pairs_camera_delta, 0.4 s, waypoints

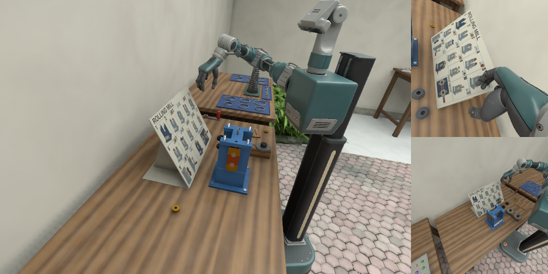R 11 -240 1103, -8 87 49, -81 23 -54, 50, tips 15 14 124, 24 79 126, 6 79 126, -10 40 66, -22 39 60. Base. Camera 1362, 8 -87 -49

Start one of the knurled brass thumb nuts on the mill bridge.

position x=-67 y=-24 z=+119 rotation rx=+1.6 ry=-17.2 rz=-9.2 grip=-1 thumb thumb_x=+0 thumb_y=+0 thumb_z=+0 index index_x=+0 index_y=+0 index_z=+0 middle middle_x=+0 middle_y=+0 middle_z=+0 ring ring_x=+0 ring_y=+0 ring_z=+0 little little_x=+0 little_y=+0 little_z=+0 | base forward=+0 left=+0 turn_left=+0.0
